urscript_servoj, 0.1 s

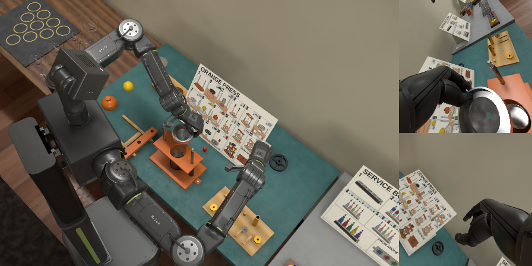R joints 67 83 -61 107 107 -36 -20, 543 -319 378, 34 24 -91, 75 52 42, 19, tips 12 18 104, 13 61 105, 5 36 62, -8 33 56, -18 33 50. L joints 97 19 -111 112 54 -50 66, 448 -66 225, -2 1 -100, -71 70 2, 0, tips 13 -33 104, 20 -44 105, 5 -42 105, -9 -36 47, -18 -35 43. Torso joints 798. Base. Camera -42 -756 1622, 31 42 -85, 84 -54 5
servoj([1.1684, 1.4549, -1.0702, 1.8714, 1.8648, -0.6264, -0.3500]) # right
rq_move(196) # right
set_thumb([0.012, 0.018, 0.104]) # right
set_index([0.013, 0.061, 0.105]) # right
set_middle([0.005, 0.036, 0.062]) # right
set_ring([-0.008, 0.033, 0.056]) # right
set_little([-0.018, 0.033, 0.050]) # right
servoj([1.6899, 0.3236, -1.9326, 1.9627, 0.9500, -0.8752, 1.1512]) # left
rq_move(255) # left
set_thumb([0.013, -0.033, 0.104]) # left
set_index([0.020, -0.044, 0.105]) # left
set_middle([0.005, -0.042, 0.105]) # left
set_ring([-0.009, -0.036, 0.047]) # left
set_little([-0.018, -0.035, 0.043]) # left
set_torso([0.798])
set_base([0.000, 0.000, 0.0000])

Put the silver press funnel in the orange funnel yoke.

servoj([1.1691, 1.4543, -1.0698, 1.8712, 1.8642, -0.6268, -0.3490]) # right
set_thumb([0.013, 0.017, 0.104]) # right
set_middle([0.005, 0.037, 0.062]) # right
set_ring([-0.009, 0.033, 0.055]) # right
servoj([1.5847, 0.2760, -1.9564, 1.9937, 0.7814, -0.9279, 1.2774]) # left
set_thumb([0.018, -0.068, 0.082]) # left
set_index([0.015, -0.026, 0.096]) # left
set_middle([0.003, -0.023, 0.092]) # left
